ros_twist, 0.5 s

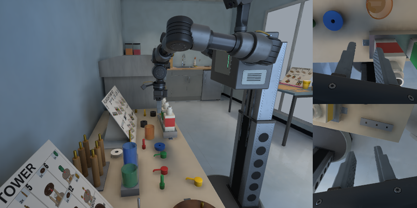R 449 -313 302, 1 0 -100, 50 -86 0, 30. L 504 104 185, -1 0 -100, -17 -99 0, 30. Base. Camera 552 981 486, -4 -96 -29, -100 4 -1

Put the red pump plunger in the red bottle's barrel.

right_twist: {linear: {x: 0.000, y: 0.000, z: 0.000}, angular: {x: 0.00, y: 0.00, z: 0.00}}
right_gripper: {position: 0.030}
left_twist: {linear: {x: 0.138, y: 0.141, z: -0.142}, angular: {x: 0.00, y: -0.01, z: 0.35}}
left_gripper: {position: 0.030}
cmd_vel: {linear: {x: 0.000, y: 0.000}, angular: {z: 0.000}}
